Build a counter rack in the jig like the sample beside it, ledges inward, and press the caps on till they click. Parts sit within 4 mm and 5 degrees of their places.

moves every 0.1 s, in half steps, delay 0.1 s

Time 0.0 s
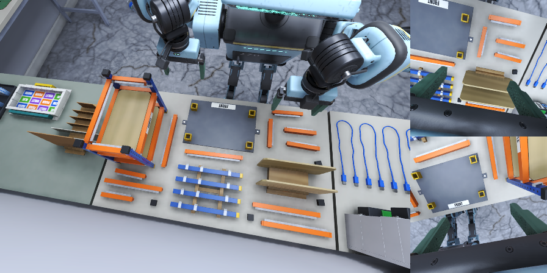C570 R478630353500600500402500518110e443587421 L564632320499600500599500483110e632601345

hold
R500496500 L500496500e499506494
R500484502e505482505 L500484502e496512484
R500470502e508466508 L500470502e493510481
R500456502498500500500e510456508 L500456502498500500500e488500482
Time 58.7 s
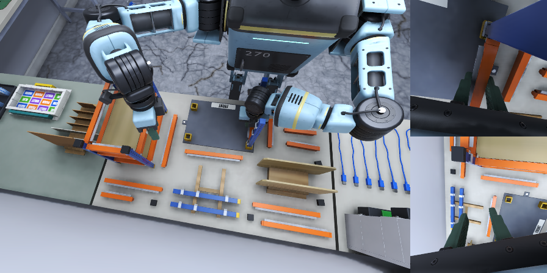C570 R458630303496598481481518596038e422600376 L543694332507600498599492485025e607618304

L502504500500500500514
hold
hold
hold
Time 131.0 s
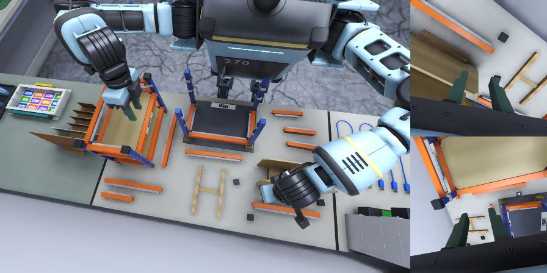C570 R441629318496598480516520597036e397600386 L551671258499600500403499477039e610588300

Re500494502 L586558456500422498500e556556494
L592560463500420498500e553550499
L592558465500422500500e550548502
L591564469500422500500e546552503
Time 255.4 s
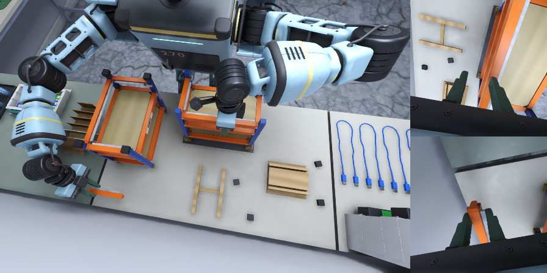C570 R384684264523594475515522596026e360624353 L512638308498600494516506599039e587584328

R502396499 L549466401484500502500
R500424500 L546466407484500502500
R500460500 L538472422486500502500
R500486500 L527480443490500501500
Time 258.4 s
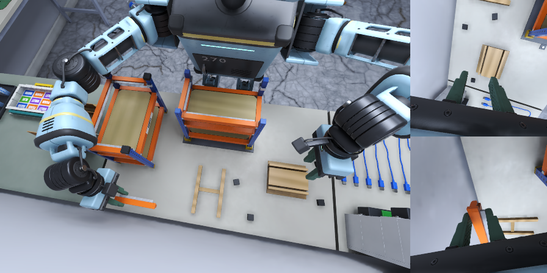C570 R424664255523594475516521596026e398613345 L565629273496598480515521597039e632587323

R561474536501482504500 L481554474500462508500
R585464548503474503500 L470580462499448511500
R596460558503470503500 L461594454499438513500
R603456564503468503500 L456602451500432515500e456526458
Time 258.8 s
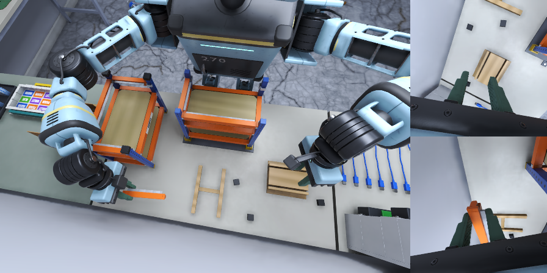C570 R435659262524595479504521598026e397611346 L561639268496598479491521597036e629589319

R603456564503468503500 L456600451498430517500e452528459
R606456565503468503500 L458600451498430517500e450532459
R605458563503466503500 L458602451498432517500
R605452561502466501500 L456600451498432517500
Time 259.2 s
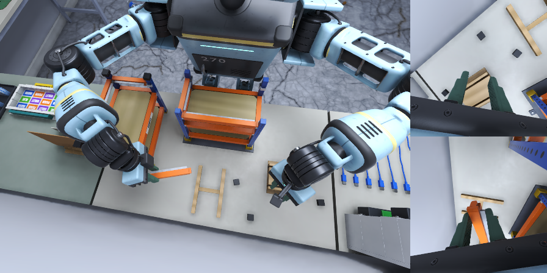C570 R457651275525596486480519596026e399606345 L552661258497597478442516580036e618596310

R601458562504468499500e535472476 L458602451498432517500
R604456564504468499500e538468478 L458600451498432517500
R604456564502468499500 L459596453498434515500
R603458562502468499500 L467580461497446513500
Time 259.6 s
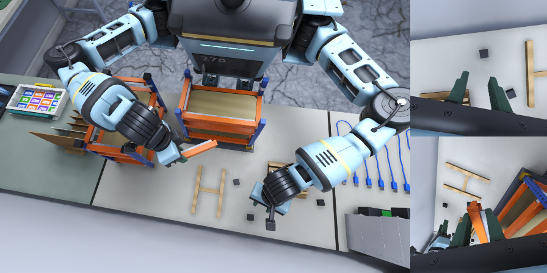C570 R480640289526596494457517589026e406599340 L542683247497597476409507541036e605607302

R605456561501468498500 L476558471497460511500
R605460563501468498500 L488530485498478507500
R606464567501466498500
R608472567501466496500e575480472
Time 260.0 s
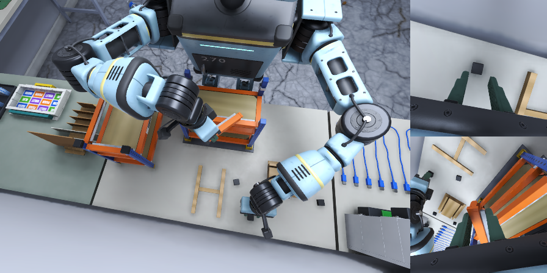C570 R502632302527596502437517576026e419594334 L537696241497597474401500511036e596616299

R608480565503468495500e579484477 L500500500
R610490566502468493500e585490478
R608504565500468494500e588500479
R596530560500472494500e577512480
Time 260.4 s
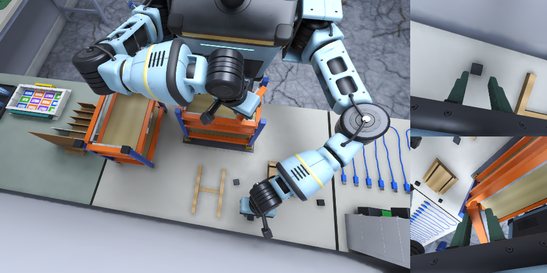C570 R526627316529595510421518558026e437590328 L537696241497596474401500511036e596616299

R579552548501478496500
R547564529501486496500
R520564511
R502540501
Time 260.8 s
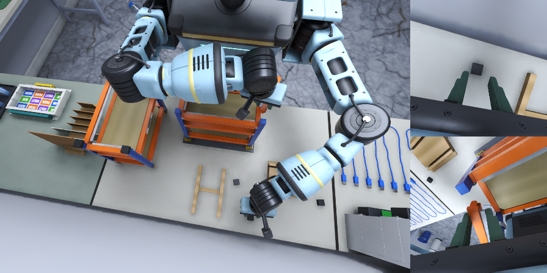C570 R543637326529594515413520544026e450595324 L537696241497596473401500511036e596616299

hold
R500500500
hold
hold
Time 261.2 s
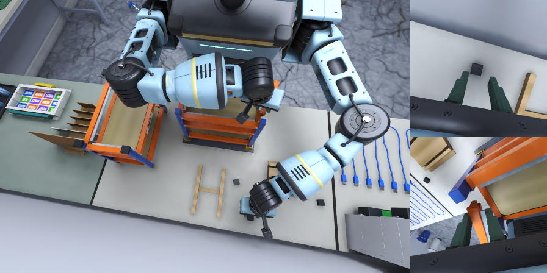C570 R543642326530594515413521544026e450597324 L537696241497596473401500511036e596616299

hold
R500500485500498500500 L502522493502500499500
R502500475501496502500 L507544488502498501500
R498502476502490501500 L505554486
R496500485500484500500 L503546487
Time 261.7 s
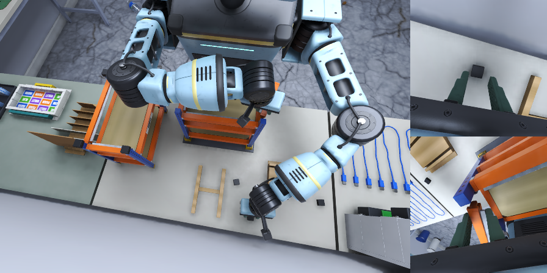C570 R543642324529594516412520543026e451598324 L538701240497597475401500511036e595619299

R494500491499478498500 L498528492
R491500498500472500500
R492500500500474500500
R496500499500480500500
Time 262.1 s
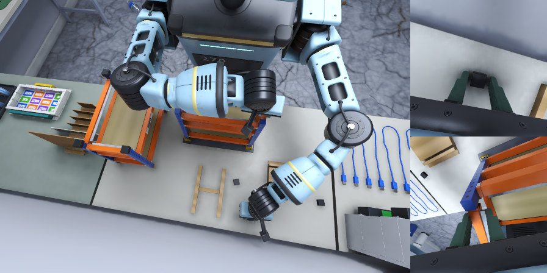C570 R542642322527594521406520528026e452601323 L538707238497597475401499510036e592623299

R498500499500486500500
R498500501500490500500
R499500502
R499502504500498500500
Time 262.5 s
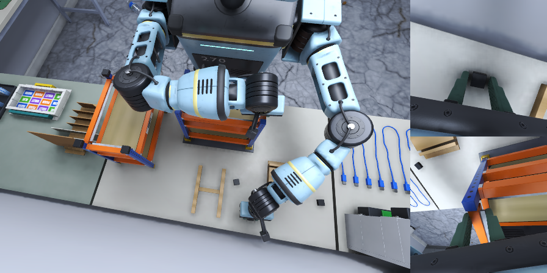C570 R541642322524594524403520517026e453602323 L538707238497597474401499510036e592623299

R501506504
R501512502
R500518500500498500500
R500522500
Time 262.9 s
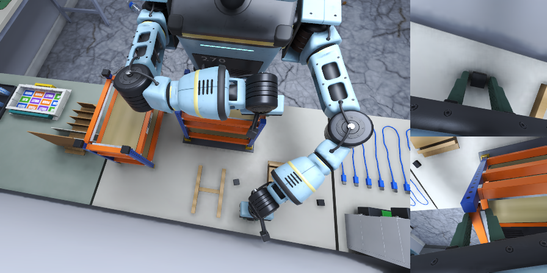C570 R541643322524594524403520516026e453603323 L538707238497597474401499510036e592623299

R500520500
R500514500
R500508500
hold
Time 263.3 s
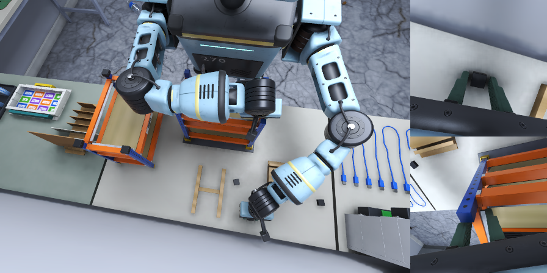C570 R541648322523594524403520515026e453605322 L538707238497597474401499510036e592623299

hold
R500504500501500502513 L500500500500500500464
hold
hold
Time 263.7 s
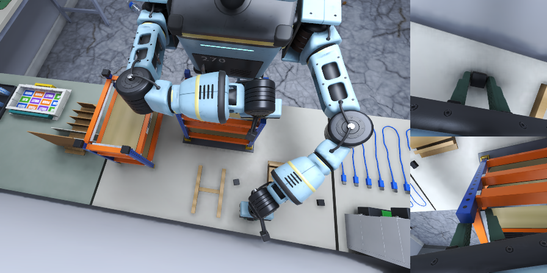C570 R541648322523594524403520515033e453605322 L538707238497597474401499510024e592623299

L502500499
R500494500 L501494502
R496468501 L497468513500504500500
R485444504 L490436525501508498500e517450502
